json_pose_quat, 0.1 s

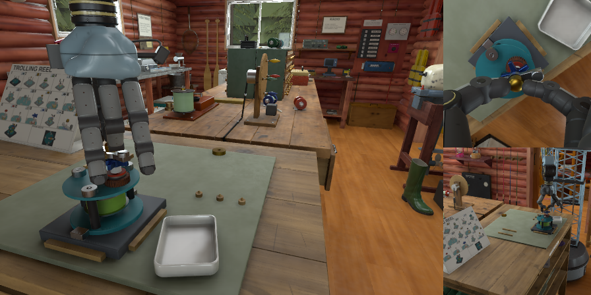R 816 22 1073, 1 -1 -100, -65 76 -1, 14, tips 0 -21 158, 30 109 169, 0 17 160, -30 109 169. Camera 551 377 1223, 21 -91 -35, -97 -23 1
{"arm": {"position": [0.816, 0.022, 1.073], "rotation": [0.001, -0.349, 0.937, -0.007], "gripper": 0.014, "thumb": [0.000, -0.021, 0.158], "index": [0.030, 0.109, 0.169], "middle": [0.000, 0.017, 0.160], "ring": [-0.030, 0.109, 0.169]}}

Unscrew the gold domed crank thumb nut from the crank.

{"arm": {"position": [0.815, 0.022, 1.073], "rotation": [0.002, -0.536, 0.844, -0.002], "gripper": 0.000, "thumb": [0.000, -0.012, 0.153], "index": [0.030, 0.105, 0.171], "middle": [0.000, 0.005, 0.154], "ring": [-0.030, 0.105, 0.171]}}
